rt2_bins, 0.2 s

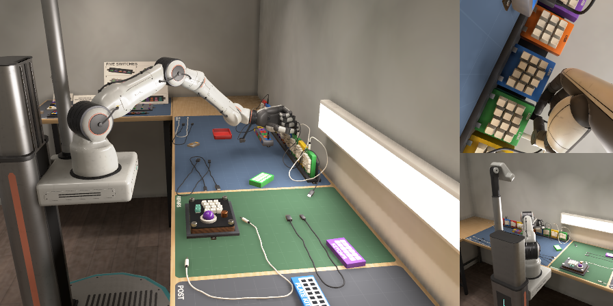R 866 319 116, 66 -72 -19, 74 67 5, 0, tips 16 53 156, 27 76 156, 10 64 89, -15 62 79, -32 60 72. Base. Camera 350 -1356 659, 12 93 -35, 99 -13 1

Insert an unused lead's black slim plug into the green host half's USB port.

0 129 129 132 128 128 128 254 128 128 128 128 128 128 128 128 128 128 128 128 128 128 128 128 128 128
